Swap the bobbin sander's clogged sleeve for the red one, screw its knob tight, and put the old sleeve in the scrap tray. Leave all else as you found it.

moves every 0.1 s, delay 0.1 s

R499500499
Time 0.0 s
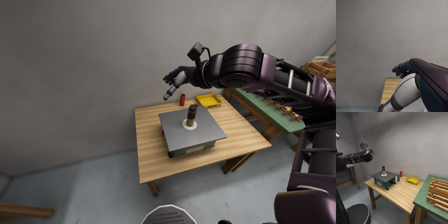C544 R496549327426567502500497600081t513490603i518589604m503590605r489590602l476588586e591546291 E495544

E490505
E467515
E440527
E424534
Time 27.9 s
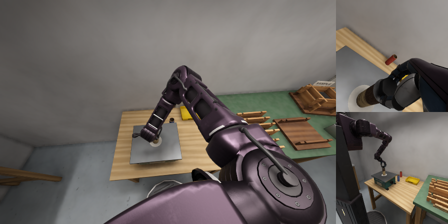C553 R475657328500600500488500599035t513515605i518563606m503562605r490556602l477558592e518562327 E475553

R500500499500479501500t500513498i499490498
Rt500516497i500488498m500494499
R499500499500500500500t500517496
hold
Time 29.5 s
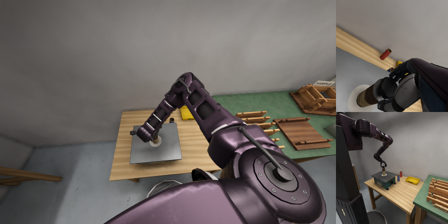C553 R475657328500600499542501591051t513508605i518571606m503571606r490571602l477573592e508567324 E475553

R499498500501559500500e469496489
R500498499500559500500e478500491
R500499499500558500500e483501492
R500500499500559500500e489505494
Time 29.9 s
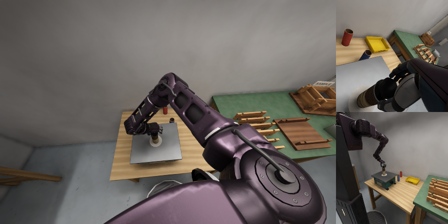C553 R475657328500600500595500532051t513508605i518571606m503571606r490571602l477573592e499566320 E475553

R499500499500558500500e494506496
R499499499499558500500e499506498
R499499499500557500500
R500499499500558500500
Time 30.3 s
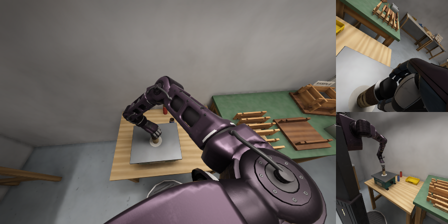C553 R475657328500600500589500454051t513508605i518571606m503571606r490571602l477573592e498569319 E475553

R501500498500558500500
R501499499500557501500
R500500499500558501500
R500499499500558501500
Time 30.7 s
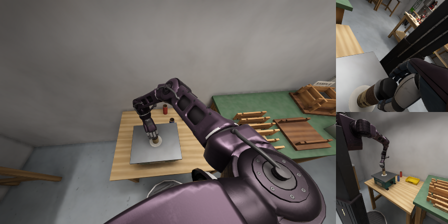C553 R475657328500600501530501405051t513508605i518571606m503571606r490571602l477573592e510571323 E475553

R500499498499558500500e554500510
R500499498500558500500
R500499498500558501500
R499499498500559501500
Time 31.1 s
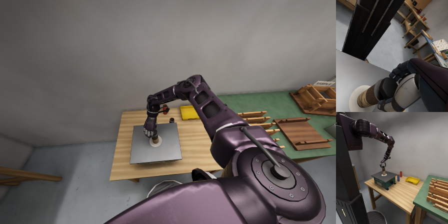C553 R475657328501600500452501412051t513508605i518571606m503571606r490571602l477573592e530570327 E475553

R499499498500558501500
R499499498501557501500
R498498497501558501500
R498498497500557502500e491475504
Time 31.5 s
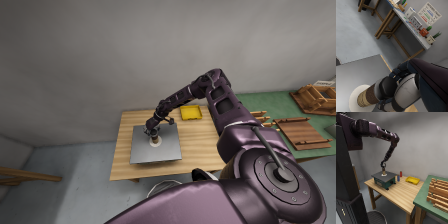C553 R475657328501600500404501473051t513508605i518571606m503571606r490571602l477573592e537562328 E475553

R499498498500556501500e491488502
R501500499500556500500e504509499
R501500498501556499500e515529495
R501501497500557499500e519549489
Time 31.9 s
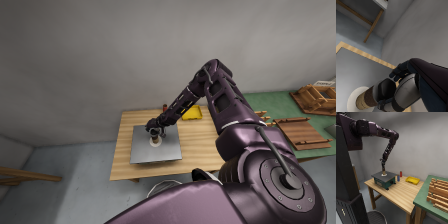C553 R475656328499600500413499549051t513508605i518571606m503571606r490571602l477573592e538563328 E475553

R502500498500558499500e509553486
R501500498500559499500
R498500497500557499500e462517497
R496500496500552500500e434482505
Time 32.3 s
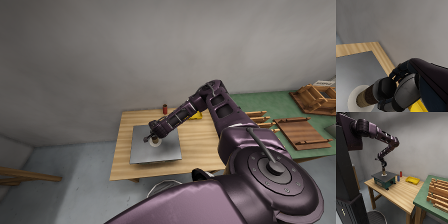C553 R475657328500600499473501596051t513508605i518571606m503571606r490571602l477573592e534579324 E475553

R496498500501548500500e424462505
R498497502502548499500e433465498
R499498501501552499500e445479491
R499498499500545500500e462489491
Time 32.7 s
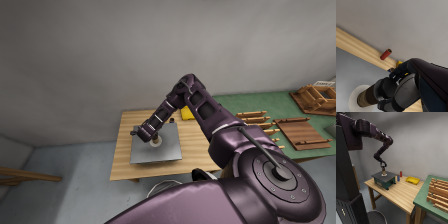C553 R476657328500600500540500592051t513508605i518571606m503571606r490571602l477573592e510567324 E475553

R497498498500525500500
hold
hold
hold
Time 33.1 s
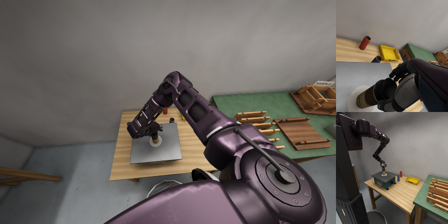C553 R475657328500600500567500574051t513508605i518571606m503571606r490571602l477573592e505566323 E475553

Rt500511500i500491500m500489500r500489500l500489500
R499500499500499500500
Rt500505499i500491499m500494499r500495500l500496500
R500500499500498500500t500503499i500497499r500495500l500496500
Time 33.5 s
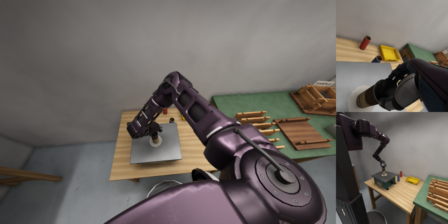C553 R475657328500600500566500575037t513514605i518564606m503563606r490562603l477563592e504566323 E475553

R500500499500496500500t501517497i500491498m501496499
R500499498500491500500t503531491i499485496m501493498
R500499499500481500500t503536487i499481495m501491498
R500500499500470500500m500491497
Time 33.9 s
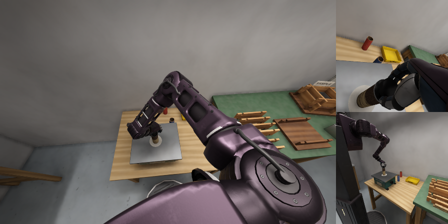C553 R475657328500600500560500580034t514516604i518563605m503563605r490559603l477560592e505565323 E475553

R500500500500457500500i499479495m500489497r500497500l500497500e525499508
R500500500500448500500t502530490i500480495e540502511
R501500500500444501500t501525492i500483496m501490497e552507510
R500500500500442501500t500520495i500486497m501493498e560509507
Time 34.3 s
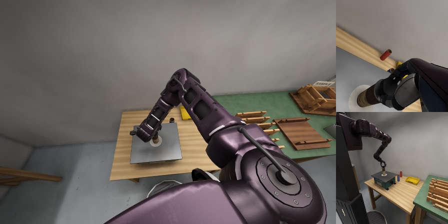C553 R475657328501600499504500600034t514517604i518563606m503562605r490556603l477558592e518565327 E475553

R500500500500441501500t499515497i499489498m501495499e567509503
R500500499500441501500t499512498i499491499e563508498
R500500499501442501500t499510498i500492499m500496499e548500497
R499500499501442501500
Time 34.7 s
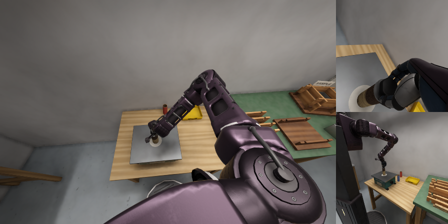C553 R475657328500600499432501573035t513515605i518564606m503563605r490556603l477557592e540567327 E475553

R499499499501441500500t499515497i500489498m500495499
R499499500500442500500t499521495i499487497m501493498
R499499500500441500500t500523494i499485497m501492498
R499499500499442500500
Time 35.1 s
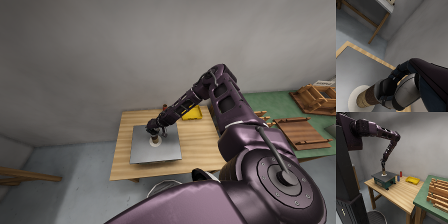C553 R475657328500600500400500503035t513515604i518563606m503562605r490556603l477557592e537560328 E475553

R499499499500442500500e478505500
R499499499500442500500i500486497m500493498e481519498
R499499499500442500500t500522494i500488497e483528495
R499499499500441499500t500520495i499489497m500494498e475531493
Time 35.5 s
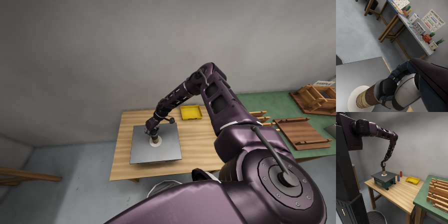C553 R475657328499600500427499431034t513516604i518563606m503562605r490556603l477557592e529565328 E475553

R499500499501442499500t500518496i499489498m501495499
R499500499501442499500t499517497i499489498
R499499499500443500500t500518496i500488498m501494499
R499500499500442499500m500493498
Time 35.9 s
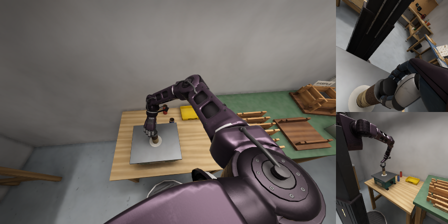C553 R475657328500600500497500400035t513516604i518563606m503563606r490556603l477557592e515572324 E475553

R499500499500441499500e456496486
R499499498501442500500t500517496e459488489
R499499498501442500500t500518496
R500499499501442500500
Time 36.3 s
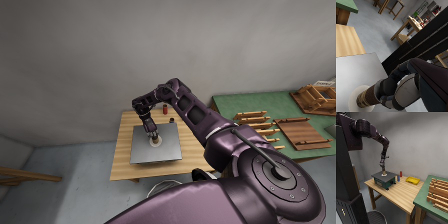C553 R475657328499600500569500428035t513516604i518563606m503563605r490556603l477557592e500569320 E475553

R500499499500442499500
R500499499500442499500
R500500498501443500500e493484499
R500500499501443500500e500487502
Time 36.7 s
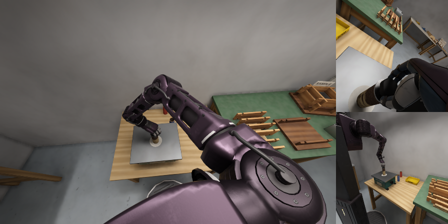C553 R475656328500600500600500499035t512516604i518563606m503562605r490556603l477557592e495563319 E475553

R500499499500443500500e504489504
R501500499500443500500e514493508
R501500499500443500500e522499511
R501500499500443500500e533505514
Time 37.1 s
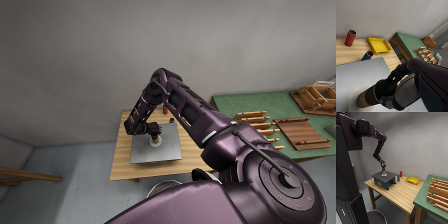C553 R476657328500600500571500570035t512515605i518563606m503562605r490556603l477557592e499560322 E475553

R500500499500443500500e545509516
R500500499500443501500e545506514
R500500499500442501500t501517496i499489498m501494499e548503512
R500500499500446501500e550503509
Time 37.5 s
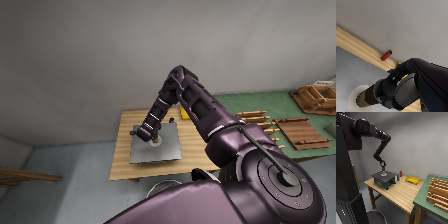C553 R475656328500600500501500600035t512515605i518563606m503562605r490556603l477557592e515562327 E475553

R501499499501464500500e540506505
hold
hold
Rt499516496
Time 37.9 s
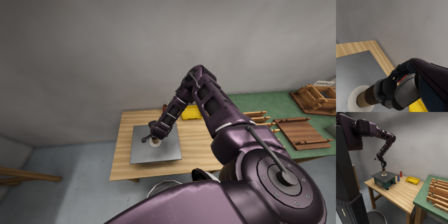C553 R475656327500600501460500591035t514516604i518563606m503563606r490556603l477557592e524563328 E475553

hold
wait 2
R500500500
hold
hold
